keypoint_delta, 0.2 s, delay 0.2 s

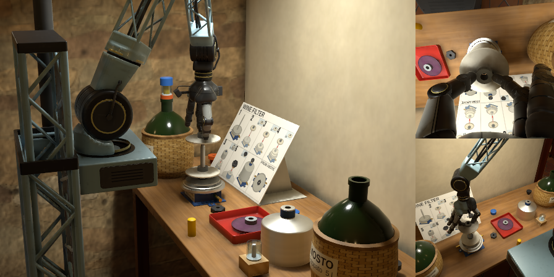R -16 531 2000, 0 100 1, -25 -1 97, 31, tips 0 -30 175, 30 109 170, 0 25 177, -30 102 174. Camera 774, 0 27 96, 100 0 0

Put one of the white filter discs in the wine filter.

R499542500497501514505501486t500513496i500500500m500480494r500507495
